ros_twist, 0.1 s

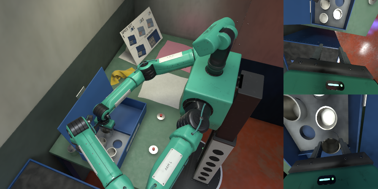R 542 248 925, -1 -1 -100, 100 1 -1, 55. L 482 477 1158, -1 0 -100, -100 0 1, 51. Base. Camera 84 794 2135, 24 -57 -78, -93 -37 -1

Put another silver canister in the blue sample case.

right_twist: {linear: {x: 0.003, y: -0.003, z: -0.042}, angular: {x: 0.00, y: 0.00, z: 0.00}}
right_gripper: {position: 0.048}
left_twist: {linear: {x: 0.000, y: 0.000, z: 0.000}, angular: {x: 0.00, y: 0.00, z: 0.00}}
left_gripper: {position: 0.051}
cmd_vel: {linear: {x: 0.000, y: 0.000}, angular: {z: 0.00}}
